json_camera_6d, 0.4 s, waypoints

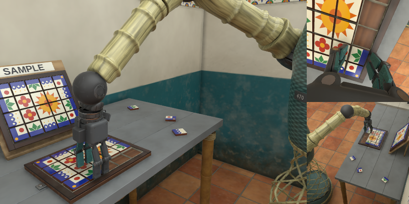R -176 181 683, -6 94 33, 77 25 -58, 64. Base. Camera 410, -1 -96 -28
{"arm": {"position": [-0.176, 0.181, 0.683], "rotation": [0.633, -0.222, 0.742, 0.772, 0.253, -0.583], "gripper": 0.064}, "base": [0.000, 0.000, 0.000]}

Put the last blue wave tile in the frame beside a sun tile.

{"arm": {"position": [-0.088, 0.126, 0.772], "rotation": [0.775, -0.177, 0.606, 0.631, 0.269, -0.728], "gripper": 0.064}, "base": [0.000, 0.000, 0.000]}
